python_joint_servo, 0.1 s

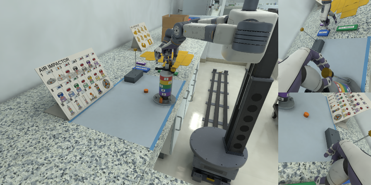R joints 76 48 -89 107 70 -48 15, 540 -109 114, 0 0 -100, 66 75 0, 37, tips 15 11 125, 15 82 125, 6 44 74, -10 40 66, -21 39 60. L joints 119 73 -117 126 100 -49 -6, 442 216 231, 0 0 -100, -57 82 0, 20, tips 16 -29 124, 23 -64 125, 6 -65 125, -10 -41 57, -22 -42 51. Torso joints 699. Base. Camera 390 1183 567, 21 -84 -49, -97 -24 0
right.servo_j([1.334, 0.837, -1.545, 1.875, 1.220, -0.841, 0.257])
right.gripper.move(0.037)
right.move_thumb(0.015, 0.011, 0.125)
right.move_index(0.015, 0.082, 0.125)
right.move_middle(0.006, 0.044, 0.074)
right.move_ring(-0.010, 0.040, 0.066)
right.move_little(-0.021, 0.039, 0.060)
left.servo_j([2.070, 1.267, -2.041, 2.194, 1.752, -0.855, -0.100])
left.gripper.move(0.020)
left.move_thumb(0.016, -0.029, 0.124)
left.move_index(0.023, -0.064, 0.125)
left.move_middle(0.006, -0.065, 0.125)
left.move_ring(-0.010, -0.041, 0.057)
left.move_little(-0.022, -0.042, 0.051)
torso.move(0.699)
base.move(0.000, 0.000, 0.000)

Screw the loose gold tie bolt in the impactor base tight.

right.servo_j([1.330, 0.837, -1.547, 1.872, 1.219, -0.837, 0.255])
right.move_ring(-0.010, 0.040, 0.065)
right.move_little(-0.022, 0.039, 0.059)
left.servo_j([1.868, 1.217, -1.840, 2.042, 2.048, -1.003, -0.671])
left.gripper.move(0.005)
left.move_thumb(0.017, -0.045, 0.119)
left.move_index(0.022, -0.057, 0.123)
left.move_middle(0.006, -0.058, 0.123)
left.move_ring(-0.011, -0.042, 0.056)
torso.move(0.701)
